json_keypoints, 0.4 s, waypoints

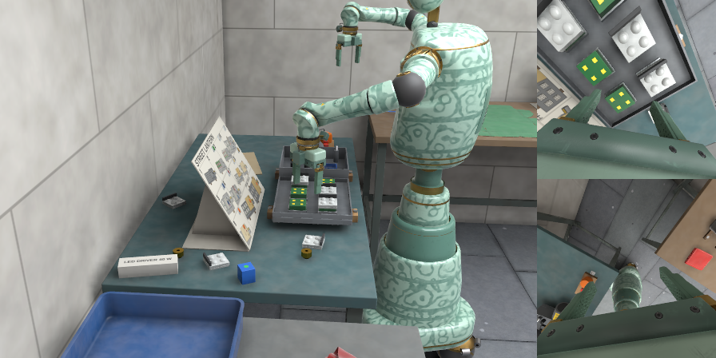R 419 -398 309, 1 0 -100, -50 -87 -1, 110. L 316 560 122, 0 0 -100, -84 54 0, 86. Base. Camera -112 2054 792, 32 -86 -39, -94 -35 0
{"right": {"points": [418.1, -398.5, 429.0, 451.7, -341.8, 309.5, 386.7, -454.4, 308.6]}, "left": {"points": [316.9, 560.8, 241.7, 271.9, 588.9, 121.8, 361.1, 531.9, 121.7]}, "base": [0.0, 0.0, 0.000]}

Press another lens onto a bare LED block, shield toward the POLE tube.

{"right": {"points": [418.2, -398.4, 429.0, 451.8, -341.7, 309.5, 386.8, -454.4, 308.5]}, "left": {"points": [273.7, 657.2, 206.9, 220.3, 663.0, 87.2, 325.5, 650.9, 86.5]}, "base": [0.0, 0.1, 0.000]}
